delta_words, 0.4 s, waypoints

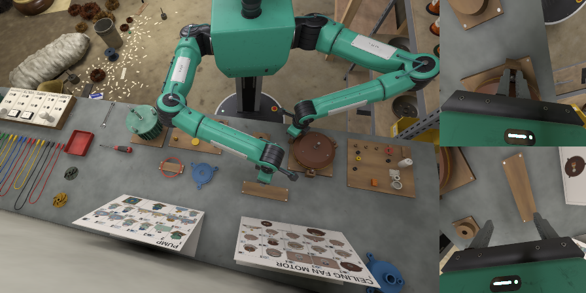R 89 876 230, 0 100 0, -38 0 -93, 80. L 243 957 438, 0 100 0, 68 0 74, 12. Base. Camera 1810, -11 92 38, 99 12 0

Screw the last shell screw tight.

R right 0 L left 1 near 3 ccw 20 B500500500
